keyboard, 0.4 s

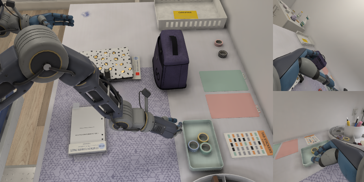R 134 775 540, 55 59 59, 73 0 -68, 1, tips 12 29 104, 13 48 106, 5 37 62, -8 34 56. L -269 572 824, 84 -11 -53, -54 -20 -82, 81, tips 13 10 103, 18 -89 104, 3 -89 105, -11 -90 102. Camera 862, 0 75 66, 100 0 0

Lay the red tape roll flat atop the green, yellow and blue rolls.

R> a10 r2 w4 q1 z13 thumb 0 -16 0 index -1 17 0
